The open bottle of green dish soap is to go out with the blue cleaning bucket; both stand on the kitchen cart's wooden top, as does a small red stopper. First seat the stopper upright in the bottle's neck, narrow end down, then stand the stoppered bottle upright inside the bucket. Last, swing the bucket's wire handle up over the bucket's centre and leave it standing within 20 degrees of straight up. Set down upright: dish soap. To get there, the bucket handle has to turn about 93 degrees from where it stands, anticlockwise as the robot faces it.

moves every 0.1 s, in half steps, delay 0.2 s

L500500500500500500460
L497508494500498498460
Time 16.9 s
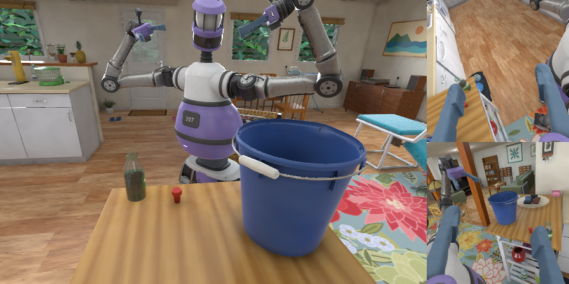C523 R434487524561507421427543447100e357550577 L523489469414550511513502599100e613528474

L490518485502494498460
L480536473503488495477
L471558456505480491500
L466572446506476487500
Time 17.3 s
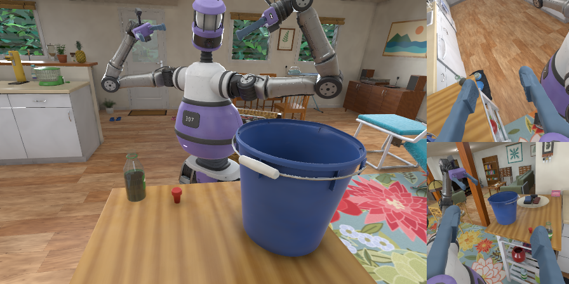C523 R434487524561507421427543447100e357550577 L521492467414551508510501599058e613529473

L463576443508476487500e453554430
L463578441508474487500e446556425
L461578439506472487500
L463578441506472487500
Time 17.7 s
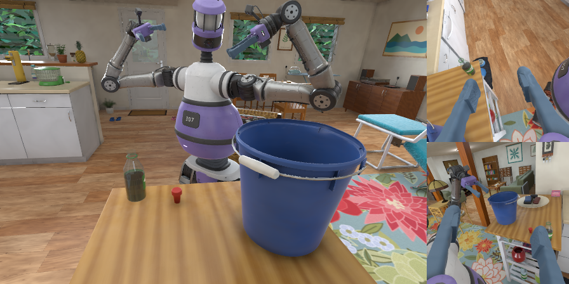C523 R435487524561507421427543447100e357550577 L514505457418557498495496600056e606538462

L465578444506474487500e493512493
L465578442506474487500e486510486
L463580441506474487500e476518477
L463578441506474487500e467522470
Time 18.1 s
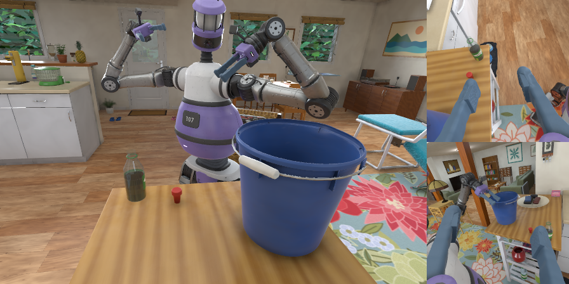C523 R435487524561507421427543447100e357550577 L505525443427567484472492596056e601544456

L465578442506474487500e457530466
L465578442506472487500e455534466
L465580442506472487500
L465580442506474487500
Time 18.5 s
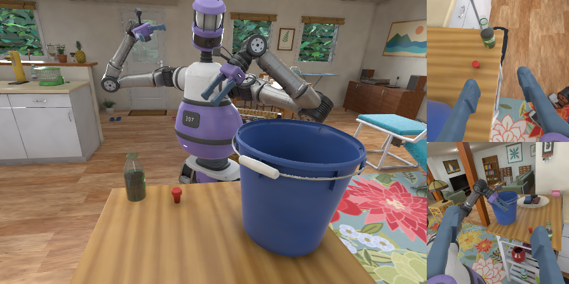C523 R434487524561507421427543447100e357550577 L496542430438575475453491588056e594550450

L465580442506474487500
L467582444506474487500
L467582444506472487500
L469582444506472487500
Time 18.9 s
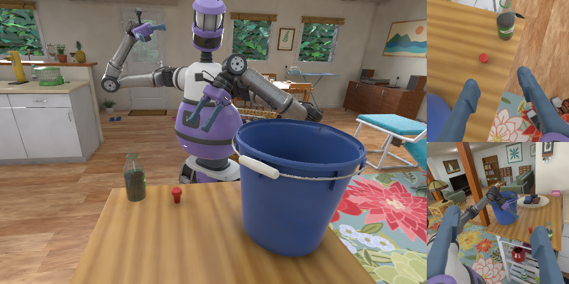C523 R434487524561507421427543447100e357550577 L488560417452582468436492576056e583558444

L470582446506474487500
L472582450506474487500
L475580451506476487500
L480568461504480489500
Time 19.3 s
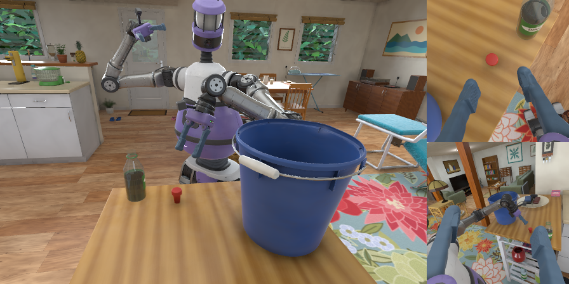C523 R434487524561507421427543447100e357550577 L481578406467587464421496561056e571565440

L488546475503486493500
L496526486501492496500
hold
hold
